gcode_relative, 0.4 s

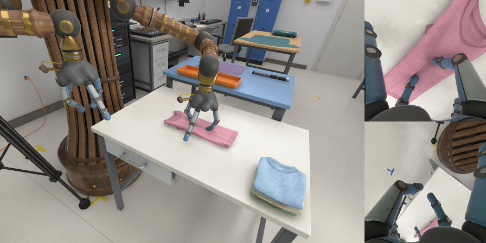R 486 22 849, 0 0 -100, -48 88 0, 21, tips 0 -20 178, 146 0 157, 0 21 179, -146 0 157. L 570 487 721, 0 0 -100, -78 -63 0, 59, tips 0 39 178, 144 0 159, 0 -40 179, -146 0 157. Base. Camera 1195 116 1231, -75 33 -57, 36 93 6

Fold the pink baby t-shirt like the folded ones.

T1 G91 G1 X0.0 Y0.0 Z0.0 A0.0 B0.0 C0.0 S21.8
T2 G91 G1 X0.1 Y-0.4 Z-0.3 A0.0 B0.0 C0.0 S49.0
T2 M100 (thumb) 0.0 -5.3 -0.1
T2 M100 (middle) 0.0 5.9 -0.8
